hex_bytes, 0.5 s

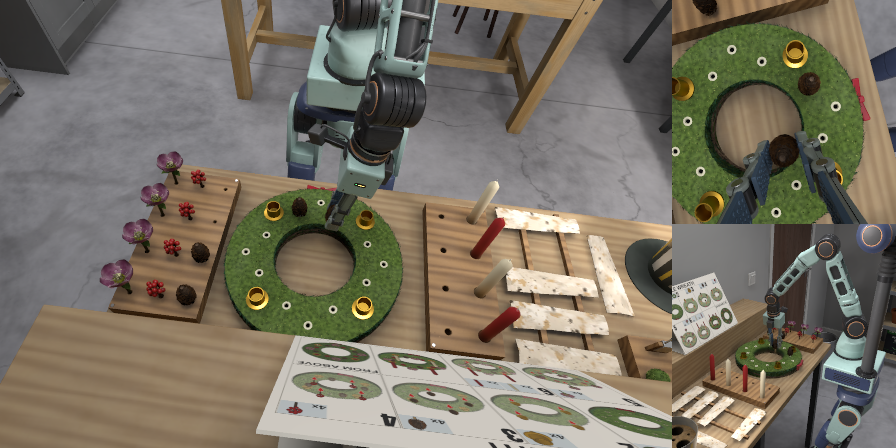R 42 613 432, -21 98 2, 8 0 100, 31. Base. Camera 716, 6 83 55, 100 -7 0

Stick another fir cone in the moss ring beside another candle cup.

4667C57E18167FA7F3D19800800800
